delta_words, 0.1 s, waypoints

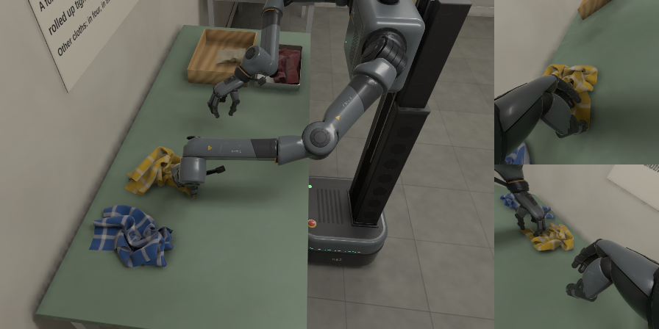R -77 837 1032, -10 98 -17, -95 -14 -26, 34, tips 17 22 123, 26 72 125, 6 72 125, -13 40 67. L -187 946 773, -2 100 1, 51 2 -86, 37, tips 17 -20 123, 26 -73 124, 6 -73 125, -13 -40 67. Base. Camera 963, 1 73 68, 100 -1 0

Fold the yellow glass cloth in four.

R left 1 down 1 tipaway 0 open 1t500499500i500500500m500500500r500500500 L down 2 away 1 tipaway 1 close 9t500495500i500504500m500505500r500500500 B500500500
